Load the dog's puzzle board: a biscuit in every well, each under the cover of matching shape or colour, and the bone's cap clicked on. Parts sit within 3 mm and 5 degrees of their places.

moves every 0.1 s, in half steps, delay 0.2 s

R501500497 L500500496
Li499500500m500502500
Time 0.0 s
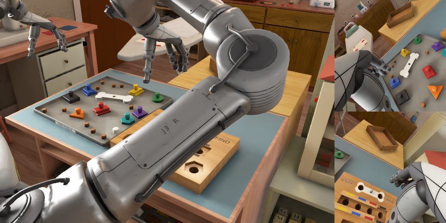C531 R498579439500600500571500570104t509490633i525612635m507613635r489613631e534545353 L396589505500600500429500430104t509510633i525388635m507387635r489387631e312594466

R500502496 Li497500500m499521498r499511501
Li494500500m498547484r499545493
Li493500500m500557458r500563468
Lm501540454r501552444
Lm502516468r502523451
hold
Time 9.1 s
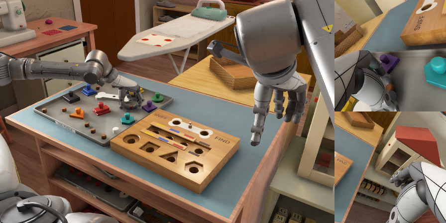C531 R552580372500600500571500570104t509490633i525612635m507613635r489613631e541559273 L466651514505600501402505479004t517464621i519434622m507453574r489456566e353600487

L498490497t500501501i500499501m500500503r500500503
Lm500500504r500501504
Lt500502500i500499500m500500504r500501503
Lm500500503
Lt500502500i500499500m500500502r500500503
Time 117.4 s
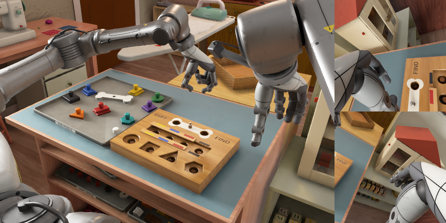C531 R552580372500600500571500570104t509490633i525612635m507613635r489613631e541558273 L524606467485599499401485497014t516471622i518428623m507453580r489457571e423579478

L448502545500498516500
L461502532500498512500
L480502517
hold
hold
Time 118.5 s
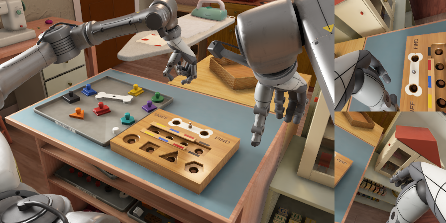C531 R552580372500600500571500570104t509490633i525612635m507613635r489613631e541558272 L510605479471596498404471496012t517466624i518423625m506453584r489457573e416575481

Lt509459479i509458477m500397492r493395517
Li507484487m502441474r495417480
Lt501496496i505496495m501490492r500472485
Lt500501500i499510510m500506505r500495495
Lt498514501i491541528m499547520r501527516
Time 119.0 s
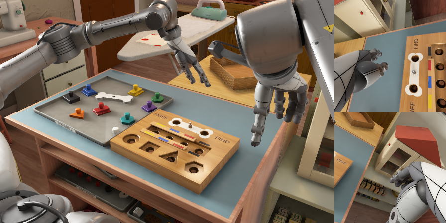C531 R552580372500600500571500570104t509490633i525612635m507613635r489613631e541558272 L510605479471596498404471496041t529399605i527347607m505337613r481350612e416575481

Lt496531494i489576531m500593499r504573513
Lt494546484i494585516m502599459r507599476
Lt495539483i500560500m503559448r506574448
Lt498520487r503529451
Lt499507495i501510498r501504477
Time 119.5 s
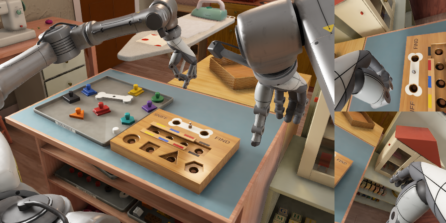C531 R552580372500600500571500570104t509490633i525612635m507613635r489613631e541558272 L510605479471596498404471496000t524438598i516428639m506447604r487445609e416575481

Lt500504498i500502500m500501497r500500492
L499502498i500502500m500499495
L505506492500498493500m500499496
L511512484503496485500m500500497
L521522473503494477500
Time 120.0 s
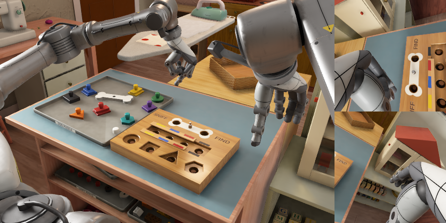C531 R552580372500600500571500570104t509490633i525612635m507613635r489613631e541558272 L510605479471596498404471496000t523452587i518448635m507453582r489457571e416575481

L533534465504492472500
L544544456505492469500e494540506
L549552450504492467500e505552501
L549558450502492468500e511562498
L544564453502492468500
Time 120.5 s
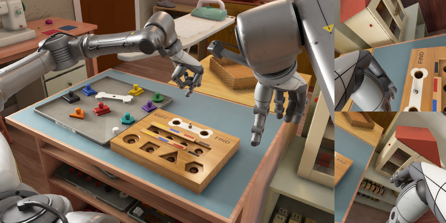C531 R552580372500600500571500570104t509490633i525612635m507613635r489613631e541558272 L520613470494600501401494489000t523452587i519449634m507453580r489457571e413583483

L540574458504492467500
L533580465504492467500
L520578474505492469500
L508570486504492472500
L500554493502496480500
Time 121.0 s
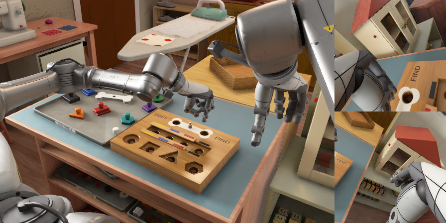C531 R552580372500600500571500570104t509490633i525612635m507613635r489613631e541559273 L533631459522597505404523482000t523452587i519449634m507453580r489457571e415603482

L496538498
L498524501
L499520503
L499514503
L498508501i500501500
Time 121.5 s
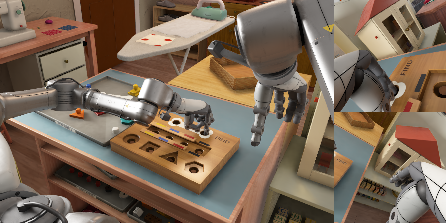C531 R552580372500600500571500570104t509490633i525612635m507613635r489613631e541559273 L534642458533594507408533480000t523452587i519449634m507453580r489457571e412619479

hold
Li500499500
hold
hold
L495504499
L493504500i499497501
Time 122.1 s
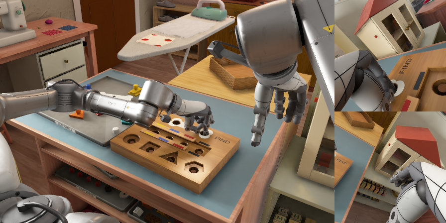C531 R552580372500600500571500570104t509490633i525612635m507613635r489613631e541559273 L534643458533594507408534480000t522453587i519450634m507453580r489457571e412620479

hold
L496502500i499497501
L496498500
L497492502i500497501
L498480501
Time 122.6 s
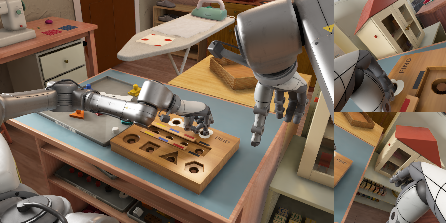C531 R552580372500600500571500570104t509490633i525612635m507613635r489613631e541559273 L534643458533594507408534480000t522452587i519449634m507453580r489457571e411621479

L496468498i500501500
L480456486
L460454472e483470515
L436470454e470484516
L421494445e465502511
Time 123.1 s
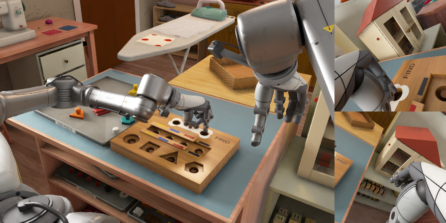C531 R552580372500600500571500570104t509490633i525612635m507613635r489613631e541559273 L532636457533594507408533480000t522452587i518448635m507453580r489457571e411617480

L428520449
L448538463
L472544480
L490538494
L496528498
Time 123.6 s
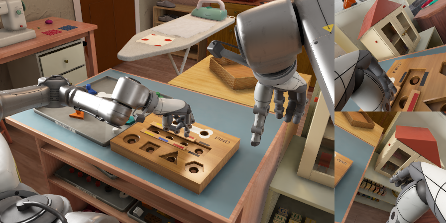C531 R552580372500600500571500570104t509490633i525612635m507613635r489613631e541558272 L516636445533594507408534480000t522452587i519448635m507453580r489457571e403620482

L495520499
L496512500
L497508499
Li500501500
hold
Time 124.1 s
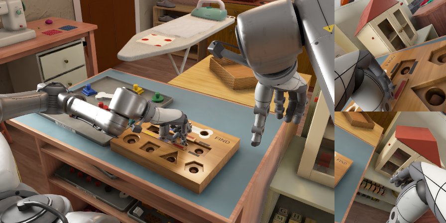C531 R552580372500600500571500570104t509490633i525612635m507613635r489613631e541558272 L515642444533594507408534480000t522452587i518448635m507453580r489457571e401624481

hold
L498504501
hold
L501504502
L502504503
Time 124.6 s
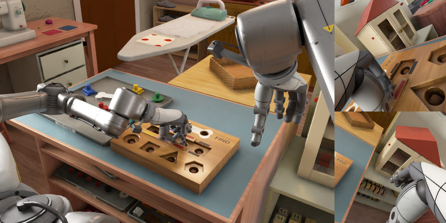C531 R552580372500600500571500570104t509490633i525612635m507613635r489613631e541558273 L515643444533594507408534480000t522452587i519449634m507453580r489457571e401625481

hold
Li500498501
L498498501
L497494499
L499488498
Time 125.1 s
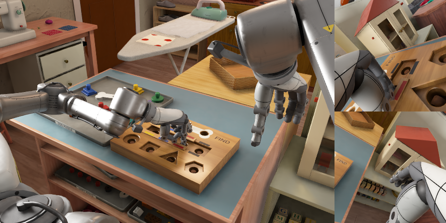C531 R552580372500600500571500570104t509490633i525612635m507613635r489613631e541558273 L515643444533594507408534480000t522452587i519449634m507453580r489457571e401624481

L497482499
L497474499498496501500
L495468496495492503500
L491466484487484505500e526472501
L485470471481476507500e535476496
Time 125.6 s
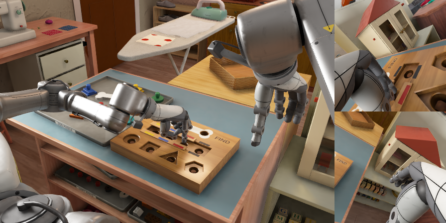C531 R552580372500600500571500570104t509490633i525612635m507613635r489613631e541558272 L515638444532594507408533479000t522452587i519448635m507453580r489457571e402622482

L482480462477474509500
L478490459478474510500
L477496458478472510500
L477502458478472510500
L479510457480474509500
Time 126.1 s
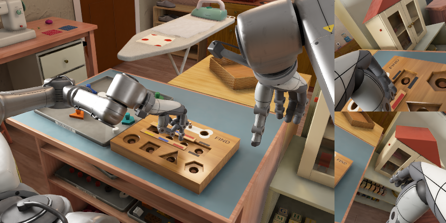C531 R552580372500600500571500570104t509490633i525612635m507613635r489613631e541558272 L511632436526597496413521456000t522452587i519448635m507453580r489457571e410618480

L481516460480474509500
L485524471478474510500
L490528483480474509500
L494524494485482506500
L495518499491490505500
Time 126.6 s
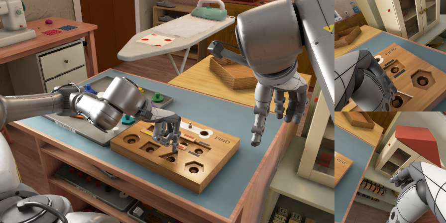C531 R552580372500600500571500570104t509490633i525612635m507613635r489613631e541558273 L507635425520596482426503433000t522452587i519448635m507453580r489457571e419624474

L496516500497496502500
L498518501
L498516501
L497512499
L497510499503500501500
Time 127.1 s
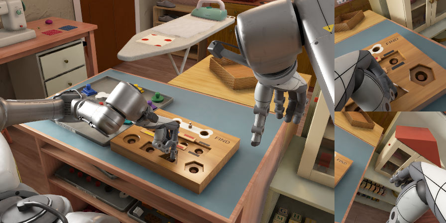C531 R552580372500600500571500570104t509490633i525612635m507613635r489613631e541558273 L506640424518596477433495426000t522452587i519448635m507453580r489457571e419628472

L498508501504500502500e505486504
L497504502505500504500e507474508
L497500502506500506500e511468507
L497500502507500508500e512464509
L497500502506500506500e511464507
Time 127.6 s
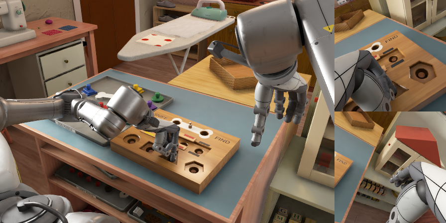C531 R552580372500600500571500570104t509490633i525612635m507613635r489613631e541558273 L506642425516597480433495426000t522452587i519448635m507453580r489457571e420625473

L497498502503500505500i499500500e508462509
R496500500 L497498502503500505500e507466508
L496498500e508468505
L496498500504500502500e506468506
L496498500504500502500e508468505
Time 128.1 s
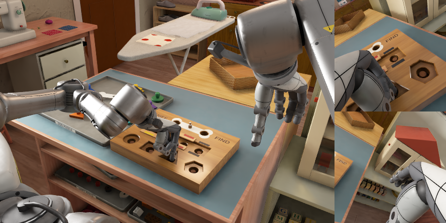C531 R552580372500600500571500570104t509490633i525612635m507613635r489613631e541558273 L506642425511598484433495426000t522452587i519448635m507453580r489457571e422616475

L497498502503500505500e508468505
L495496503503500505500e506466506
L494496501e503468505
L494498501
L495500503
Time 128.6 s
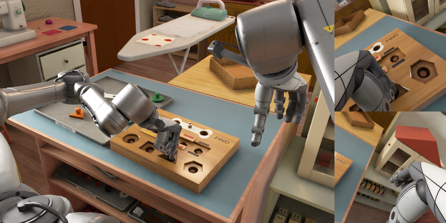C531 R552580372500600500571500570104t509490633i525612635m507613635r489613631e541558273 L505641426507599487434495425000t522452587i519448635m507453580r489457571e423608477

L493504504
hold
hold
hold
hold
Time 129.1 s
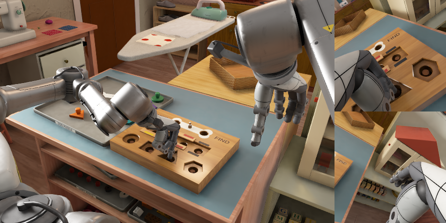C531 R552580372500600500571500570104t509490633i525612635m507613635r489613631e541558273 L504641426507599487434495425000t522452587i519448635m507453580r489457571e422608477

hold
L496496500
L496488500
L498484501502502499500
L498484501502504499500
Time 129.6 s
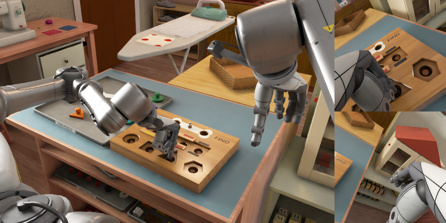C531 R552580372500600500571500570104t509490633i525612635m507613635r489613631e541558272 L504640426507599487433495426000t522452587i519448635m507453580r489457571e422608477

L494480501506512494500
L489474504513522490500
L477476511516528488500
L469480518515528486500
L463488524514528485500
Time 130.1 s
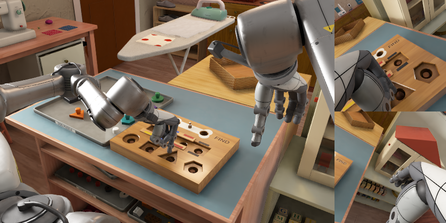C531 R552580372500600500571500570104t509490633i525612635m507613635r489613631e541558273 L503635427510599491427501432000t522452587i519448635m507453580r489457571e420604479

L461496525515528486500
L461504525515528486500e418498527
L463510524515528486500e415506522
L467520522513528487500
L471530517513528487500
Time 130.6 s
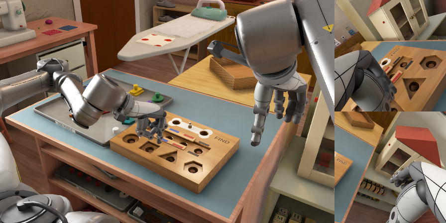C531 R552580372500600500571500570104t509490633i525612635m507613635r489613631e541559273 L495632433522598502413520455000t522452587i519448635m507453580r489457571e402604486

L480536509513524490500
L490532503509516492500
L497526499502508496500
L499518498
L500516500
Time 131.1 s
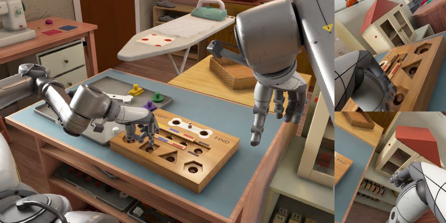C531 R552580372500600500571500570104t509490633i525612635m507613635r489613631e541558272 L489638437532594508408533479000t522452587i519448635m507453580r489457571e385611488

L500516500
L500512500
L499508498
Li500499500
hold
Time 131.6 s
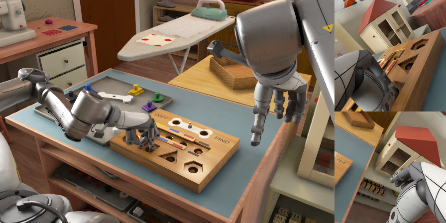C531 R552580372500600500571500570104t509490633i525612635m507613635r489613631e541558272 L490642437532594507408533480000t522452587i519449634m507453580r489457571e384614487

hold
L496502500
L492502502
Li499497501
hold
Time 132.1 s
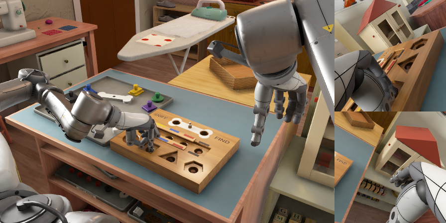C531 R552580372500600500571500570104t509490633i525612635m507613635r489613631e541558272 L490643437532594507408533480000t522453587i519450634m507453580r489457571e383615487

L498498501i499496501
L498492501
L497482499
L500470500i500498501
L512458512e508454509
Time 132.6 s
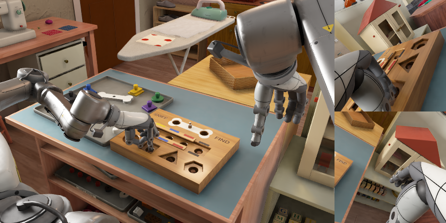C531 R552580372500600500571500570104t509490633i525612635m507613635r489613631e541558272 L489642437532594507408533480000t522453587i519449634m507453580r489457571e383614487

L525454527i500499500e508448509
L546470547e509462507
L560494562e517478502
L553520555
L537538539
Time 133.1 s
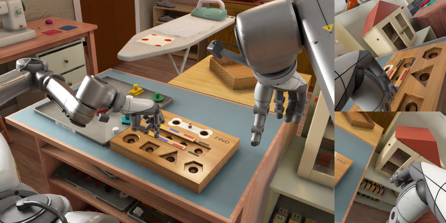C531 R552580372500600500571500570104t509490633i525612635m507613635r489613631e541558272 L495632443532594507408533480000t522452587i519449634m507453580r489457571e385605489

L517540520
L501536506
L496528498
L498520497
L499512498
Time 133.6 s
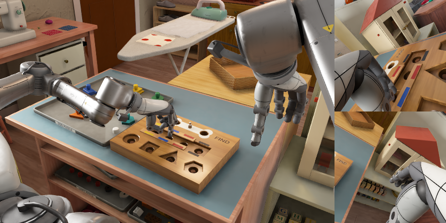C531 R552580372500600500571500570104t509490633i525612635m507613635r489613631e541559273 L504640452532594507408533480000t522452587i519448634m507453580r489457571e387609488

L499508498
Li499497501
hold
hold
hold
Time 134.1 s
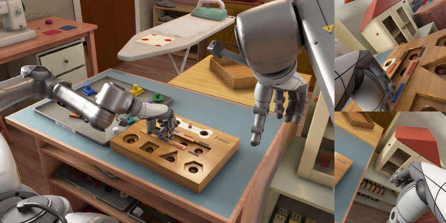C531 R552580372500600500571500570104t509490633i525612635m507613635r489613631e541559273 L504643452532594507408533480000t522452587i518447635m507453580r489457571e387611488

L498504504
L497504506
hold
L497502502
L497498499i500501500
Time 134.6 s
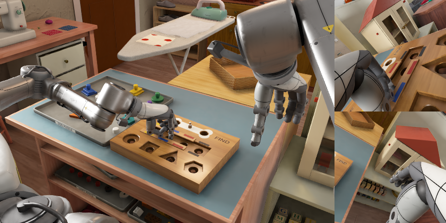C531 R552580372500600500571500570104t509490633i525612635m507613635r489613631e541559273 L504643452532594507408533480000t522452587i518446635m507453580r489457571e387611488

L497492499
L497482499i501503499
L497474499i501504499
L491462505i500502499e497458506
L479454512
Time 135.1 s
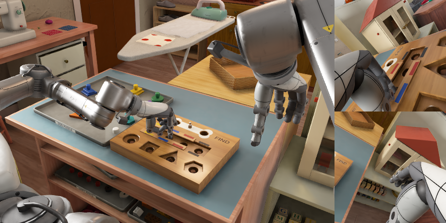C531 R552580372500600500571500570104t509490633i525612635m507613635r489613631e541559273 L504641453532594507408533479000t522452587i518447635m507453580r489457571e387610488

L458466527i500499500
L442492536i500501500
L449522532
L467542519i500501500
L486542508i500499500
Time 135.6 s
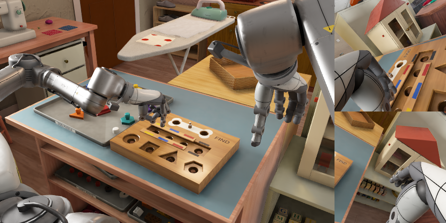C531 R552580372500600500571500570104t509490633i525612635m507613635r489613631e541559273 L496633458532594507408533479000t522452587i519449634m507453580r489457571e377602490

L497530502
L499522498
L498518497
L498512497i500498501
L499508498
